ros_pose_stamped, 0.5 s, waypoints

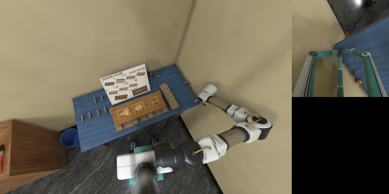R 457 -588 55, 14 -15 -98, 71 70 0, 20, tips 0 -16 199, 14 8 199, -14 8 199. Base. Camera 38 -20 1156, 43 -5 -90, -13 -99 -1
pose: {position: {x: 0.4569, y: -0.5876, z: 0.0549}, orientation: {x: 0.383, y: 0.918, z: -0.041, w: 0.095}}
gripper: {position: 0.0198}
thumb: {thumb_x: 0.0000, thumb_y: -0.0162, thumb_z: 0.1991}
index: {index_x: 0.0144, index_y: 0.0076, index_z: 0.1992}
middle: {middle_x: -0.0143, middle_y: 0.0078, middle_z: 0.1994}
base: {forward: 0.0000, left: 0.0000, turn_left: 0.000}

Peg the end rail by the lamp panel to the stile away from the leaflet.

pose: {position: {x: 0.4609, y: -0.5904, z: 0.0337}, orientation: {x: 0.382, y: 0.918, z: -0.040, w: 0.095}}
index: {index_x: 0.0146, index_y: 0.0078, index_z: 0.1992}
middle: {middle_x: -0.0146, middle_y: 0.0080, middle_z: 0.1995}
base: {forward: -0.0001, left: 0.0000, turn_left: 0.000}
